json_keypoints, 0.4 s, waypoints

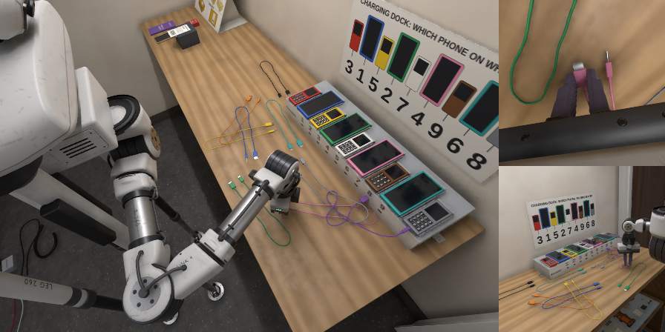R 534 -235 28, 0 0 -100, 66 75 0, 15. Base. Camera 383 -518 737, 15 55 -82, 89 -44 -13
{"arm": {"points": [534.2, -235.0, 147.6, 523.0, -247.8, 27.5, 546.0, -221.7, 27.7]}, "base": [0.0, 0.0, 0.000]}

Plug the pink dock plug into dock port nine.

{"arm": {"points": [571.3, -263.3, 186.3, 562.5, -266.9, 66.3, 581.2, -259.9, 66.4]}, "base": [0.1, 0.0, 0.000]}
